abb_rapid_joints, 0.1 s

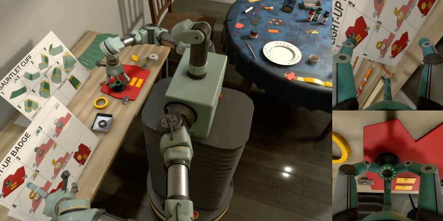R joints 73 32 -68 109 130 -135 -119, 463 -140 840, 0 0 -100, -47 -88 0, 36, tips 0 -26 132, 22 13 132, -22 13 132. L joints 71 115 -70 114 -76 51 -147, 370 535 986, 71 -23 -66, -49 -84 -24, 142, tips 0 82 147, 71 -41 147, -71 -41 147. Torso joints 265. Base. Camera -113 730 1876, 21 -59 -78, -95 -32 -1
T_ROB_R: MoveAbsJ [72.5,32.1,-67.8,109.0,130.4,-135.5,-118.9], vmax, fine, tool0;
T_ROB_R: g_MoveTo 35.6;
T_ROB_R: Set_thumb [0.0,-25.9,132.0];
T_ROB_R: Set_index [22.3,13.0,131.6];
T_ROB_R: Set_middle [-22.4,12.8,131.6];
T_ROB_L: MoveAbsJ [70.9,115.3,-69.8,114.3,-76.1,50.6,-147.3], vmax, fine, tool0;
T_ROB_L: g_MoveTo 142.1;
T_ROB_L: Set_thumb [0.0,82.0,146.6];
T_ROB_L: Set_index [71.1,-41.0,146.5];
T_ROB_L: Set_middle [-71.1,-41.1,146.5];
Set_torso [265.4];
Set_base [0.0,0.0,0.0];

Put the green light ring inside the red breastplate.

T_ROB_R: MoveAbsJ [71.2,32.1,-67.6,109.2,129.0,-135.2,-119.3], vmax, fine, tool0;
T_ROB_R: g_MoveTo 20.9;
T_ROB_R: Set_thumb [0.0,-19.4,128.6];
T_ROB_R: Set_index [13.4,8.7,128.3];
T_ROB_R: Set_middle [-14.3,8.7,128.4];
Set_base [0.0,-0.1,0.0];
